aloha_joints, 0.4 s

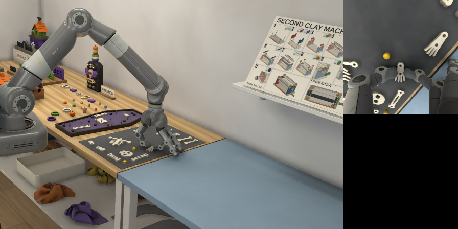R joints -10 38 -35 102 12 58 -2, 586 -159 9, 0 0 -100, 63 -78 0, 13, tips 0 -20 158, 30 119 162, 0 17 160, -30 119 162. Torso joints 646. Base. Camera -275 -1666 786, 50 80 -34, 86 -51 7
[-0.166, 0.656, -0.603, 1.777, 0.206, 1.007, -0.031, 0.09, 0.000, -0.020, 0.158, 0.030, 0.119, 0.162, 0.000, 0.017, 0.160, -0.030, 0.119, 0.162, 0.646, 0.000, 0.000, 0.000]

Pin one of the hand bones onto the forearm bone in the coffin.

[-0.185, 0.603, -0.629, 1.759, 0.141, 1.082, -0.024, 0.00, 0.000, -0.017, 0.157, 0.030, 0.111, 0.168, 0.000, 0.013, 0.159, -0.030, 0.113, 0.166, 0.646, 0.000, 0.000, 0.000]
